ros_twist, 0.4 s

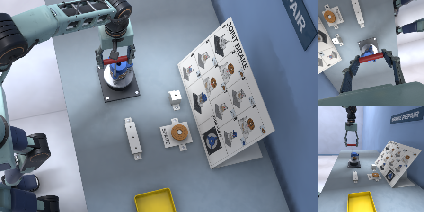R 465 137 1038, 1 1 -100, -100 0 -1, 78. Base. Camera 278 -641 2384, 19 39 -90, 96 -25 9

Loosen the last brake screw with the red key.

twist: {linear: {x: 0.001, y: 0.000, z: 0.000}, angular: {x: -0.02, y: -0.01, z: 2.07}}
gripper: {position: 0.067}
cmd_vel: {linear: {x: 0.000, y: 0.000}, angular: {z: 0.000}}
